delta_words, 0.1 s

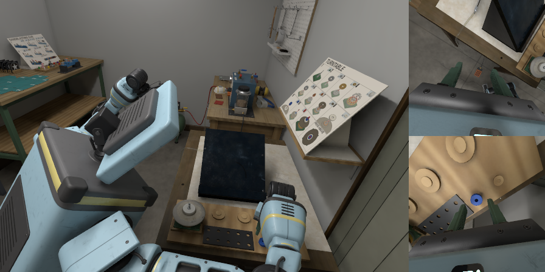R 278 692 493, 0 100 0, 87 0 -50, 48. L -178 475 942, 41 91 10, 25 -1 -97, 65. Base. Camera 756, 4 51 86, 100 -8 0

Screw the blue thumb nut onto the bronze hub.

R down 5 B500500500
